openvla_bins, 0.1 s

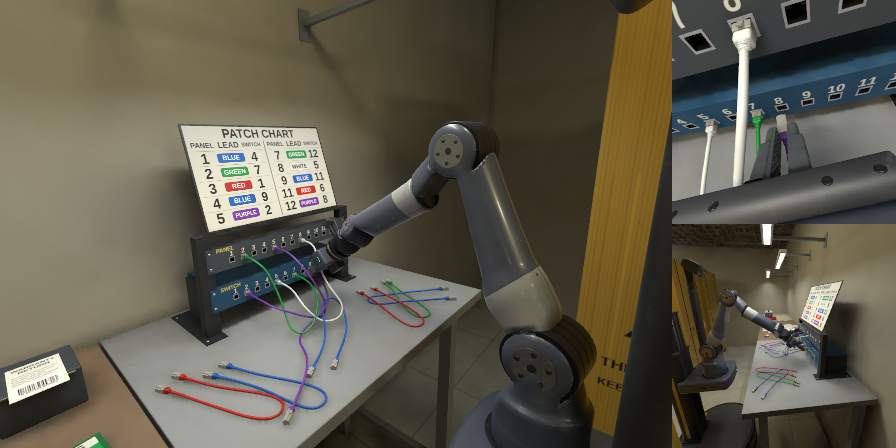R -71 141 986, -57 56 61, 62 -20 76, 10. Base. Camera 1298, -3 -97 -22

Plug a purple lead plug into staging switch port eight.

126 127 130 128 128 128 0 128 128 128
